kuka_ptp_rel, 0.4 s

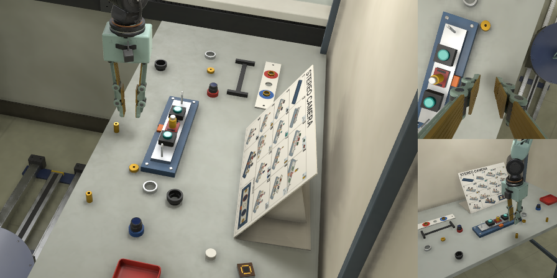R joints -33 36 130 -20 16 132, 524 280 909, 3 -9 -100, -98 -18 -2, 32. Torso joints 165. Base. Camera 889 -829 1851, -9 74 -67, 98 19 8

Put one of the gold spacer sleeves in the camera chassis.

PTP_REL {A1 -4.01, A2 2.57, A3 2.90, A4 -11.90, A5 -3.16, A6 15.98}
